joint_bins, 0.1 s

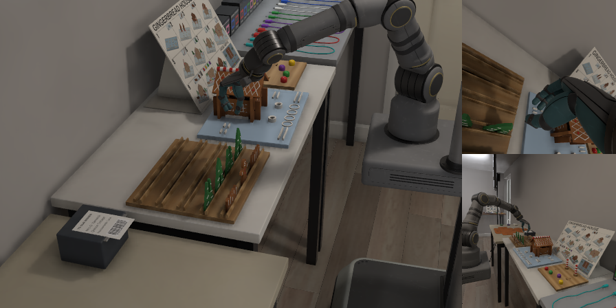R joints -59 25 -29 86 -25 54 71, 512 229 982, 1 0 -100, 91 -42 1, 19, tips 13 23 105, 18 55 105, 3 55 105. Torso joints 487. Base. Camera 104 1679 1734, 24 -83 -51, -96 -26 -2

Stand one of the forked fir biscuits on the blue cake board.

128 130 133 127 129 122 121 61 128 128 128 128 128 128 128 128 128 128 128 128 128
